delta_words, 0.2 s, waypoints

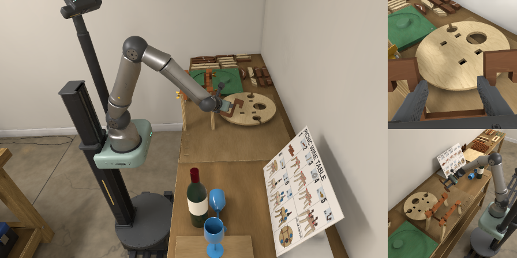R 105 712 1094, 42 52 75, 84 9 -53, 64. Base. Camera 929, -5 62 78, 100 8 0

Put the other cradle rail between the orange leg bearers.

R left 42 up 36 away 10 tipaway 6 ccw 7 tipright 3 open 9 B500500500
